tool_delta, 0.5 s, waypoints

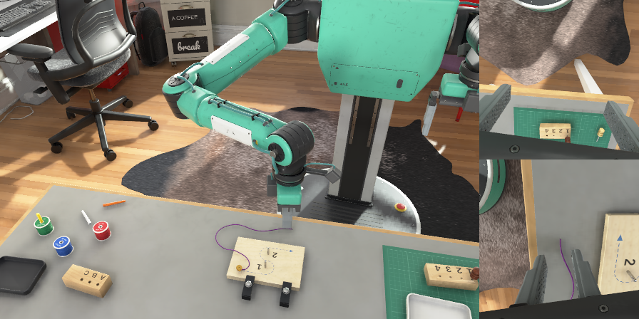R 82 670 622, 0 100 1, -5 1 -100, 29. L 436 493 682, 0 100 0, 95 0 -31, 110. Camera 1488, -2 63 78, 100 4 0

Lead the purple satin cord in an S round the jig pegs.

R500502526499500501492 L499500499
